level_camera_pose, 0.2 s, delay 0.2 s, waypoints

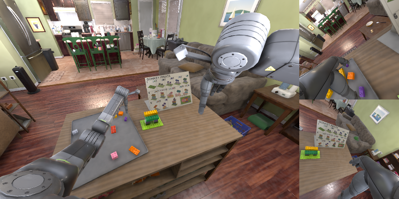R 186 234 315, 0 100 0, 43 0 90, 96, tips 15 -12 123, 21 106 124, 4 106 125, -13 107 122, -28 104 102. L -188 555 658, 0 100 0, 38 -1 -92, 96, tips 15 12 123, 24 -105 124, 6 -106 125, -10 -40 66, -21 -39 60. Base. Camera 661, 0 59 81, 100 0 0
R546558329500600500543500590096t500500500i500500500m500500500r500500500l500500500 L453639415500600500538499408096t500500500i500500500m500500500r500500500l500500500 B500500500

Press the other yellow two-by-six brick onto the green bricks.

R547559329 L431647420500600500539500408096r500500498l499499500
